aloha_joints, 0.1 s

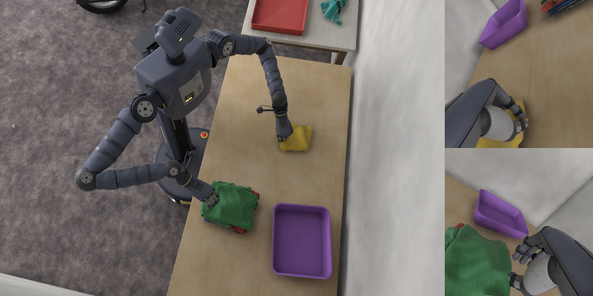R joints 49 82 -70 138 21 -47 68, 458 -252 972, 30 7 -95, 93 22 31, 20, tips 15 29 124, 21 65 126, 4 65 125, -13 64 121, -27 66 109. L joints 9 55 -33 114 45 -48 8, 459 233 813, 5 -3 -100, -84 54 -6, 0, tips 14 -38 125, 17 -52 126, 6 -45 63, -10 -43 56, -22 -42 51. Torso joints 720. Base. Camera 837 -553 2382, -32 32 -89, 74 67 -2
[0.159, 0.956, -0.569, 1.997, 0.788, -0.835, 0.133, 0.00, 0.014, -0.038, 0.125, 0.017, -0.052, 0.126, 0.006, -0.045, 0.063, -0.010, -0.043, 0.056, -0.022, -0.042, 0.051, 0.855, 1.424, -1.219, 2.411, 0.361, -0.829, 1.181, 0.21, 0.015, 0.029, 0.124, 0.021, 0.065, 0.126, 0.004, 0.065, 0.125, -0.013, 0.064, 0.121, -0.027, 0.066, 0.109, 0.720, 0.000, 0.000, 0.000]

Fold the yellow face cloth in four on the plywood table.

[0.173, 0.980, -0.561, 2.011, 0.826, -0.845, 0.122, 0.00, 0.020, -0.074, 0.106, 0.024, -0.016, 0.105, 0.006, -0.045, 0.063, -0.010, -0.044, 0.056, -0.021, -0.041, 0.051, 0.855, 1.424, -1.219, 2.411, 0.361, -0.829, 1.181, 0.21, 0.015, 0.029, 0.124, 0.021, 0.064, 0.126, 0.004, 0.065, 0.125, -0.013, 0.064, 0.122, -0.027, 0.067, 0.109, 0.720, 0.000, 0.000, 0.000]
